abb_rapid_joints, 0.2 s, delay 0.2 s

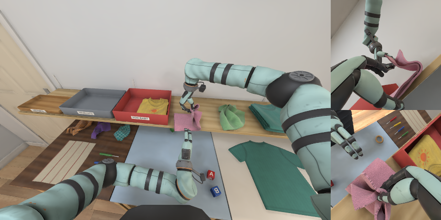R joints 97 40 -88 71 139 -99 -8, 512 -135 424, -6 -56 -83, 4 83 -56, 1, tips 12 34 105, 17 48 105, 4 48 104. L joints 46 6 -88 97 -22 -117 131, 397 -102 346, 92 -11 -38, -38 4 -93, 64, tips 12 -1 105, 18 -78 105, 3 -77 105. Torso joints 411. Base. Head 0 40. Camera 82 -1 793, 76 0 -65, 0 -100 0
T_ROB_R: MoveAbsJ [96.5,40.3,-87.7,71.1,138.5,-98.7,-7.9], vmax, fine, tool0;
T_ROB_R: g_MoveTo 1.0;
T_ROB_R: Set_thumb [11.7,34.3,104.9];
T_ROB_R: Set_index [17.2,47.6,105.2];
T_ROB_R: Set_middle [3.9,48.3,104.4];
T_ROB_L: MoveAbsJ [46.0,6.3,-87.9,96.9,-21.7,-117.4,131.3], vmax, fine, tool0;
T_ROB_L: g_MoveTo 63.8;
T_ROB_L: Set_thumb [12.3,-1.1,104.5];
T_ROB_L: Set_index [17.8,-77.7,105.2];
T_ROB_L: Set_middle [3.4,-77.3,105.3];
Set_torso [411.2];
Set_base [0.0,0.0,0.0];
Set_head [0.0,40.1];

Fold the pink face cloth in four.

T_ROB_R: MoveAbsJ [98.0,35.0,-90.0,67.0,139.2,-101.8,-5.2], vmax, fine, tool0;
T_ROB_R: g_MoveTo 0.0;
T_ROB_R: Set_thumb [16.6,64.0,89.4];
T_ROB_R: Set_index [16.8,29.3,96.1];
T_ROB_R: Set_middle [4.2,40.1,100.4];
T_ROB_L: g_MoveTo 63.6;
T_ROB_L: Set_thumb [12.4,-1.2,104.6];
T_ROB_L: Set_index [17.8,-77.9,105.2];
T_ROB_L: Set_middle [3.5,-77.3,105.2];
Set_base [0.2,0.1,0.0];
Set_head [0.1,40.0];
